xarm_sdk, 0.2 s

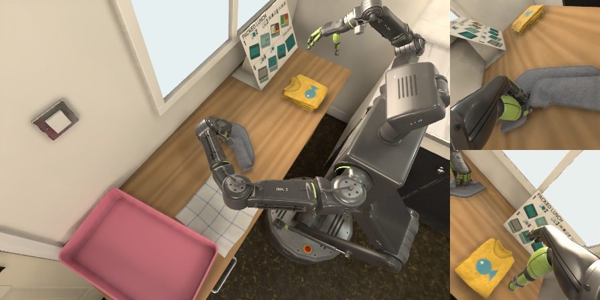R 380 -351 267, 0 -1 -100, 96 27 0, 96, tips 15 -12 123, 21 106 124, 4 106 125, -13 107 122, -28 104 102. L 541 139 17, -1 -2 -100, -3 100 -2, 0, tips 16 -38 125, 23 -52 126, 4 -51 125, -13 -47 122, -28 -49 110. Base. Camera 175 624 980, 30 -39 -87, -80 -60 -1
right.set_servo_cartesian([379.7, -350.5, 267.0, 180.0, 0.3, 105.4])
right.set_gripper_position(850)
right.move_thumb(15.0, -12.1, 123.1)
right.move_index(21.1, 105.6, 124.2)
right.move_middle(4.0, 106.3, 125.3)
right.move_ring(-12.5, 106.7, 121.6)
right.move_little(-28.1, 104.4, 102.2)
left.set_servo_cartesian([541.5, 138.6, 17.1, -178.9, -0.6, -178.3])
left.set_gripper_position(0)
left.move_thumb(15.8, -37.9, 125.4)
left.move_index(23.1, -52.1, 126.3)
left.move_middle(4.3, -51.3, 125.1)
left.move_ring(-12.7, -46.7, 121.8)
left.move_little(-28.0, -49.3, 109.6)
base.move(0.0, 0.0, 0.0)

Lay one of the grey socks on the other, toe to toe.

right.set_servo_cartesian([379.7, -350.7, 267.0, 180.0, 0.3, 105.4])
right.move_thumb(14.9, -12.0, 123.1)
left.set_servo_cartesian([543.3, 131.7, 37.4, -178.8, -0.5, -178.3])
left.move_thumb(19.1, -73.1, 108.7)
left.move_index(18.5, -31.5, 117.0)
left.move_middle(4.7, -43.4, 120.7)
left.move_ring(-12.7, -46.6, 121.8)
left.move_little(-27.9, -50.1, 109.6)
